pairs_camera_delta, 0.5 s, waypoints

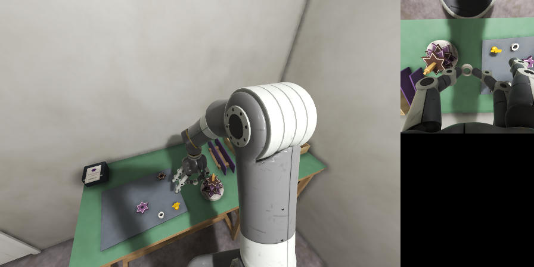R -26 231 785, 0 78 63, -95 19 -25, 22, tips 0 -25 176, 30 99 175, 0 21 178, -30 104 173. Base. Camera 853, 0 -78 -63

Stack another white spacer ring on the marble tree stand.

position x=+96 y=-48 z=+26 rotation rx=+0.1 ry=+0.3 rz=-0.2 grip=-14 thumb thumb_x=+0 thumb_y=+5 thumb_z=-1 index index_x=+0 index_y=+0 index_z=+0 middle middle_x=+0 middle_y=-7 middle_z=-3 ring ring_x=+0 ring_y=+6 ring_z=-5 | base forward=+0 left=+0 turn_left=+0.0
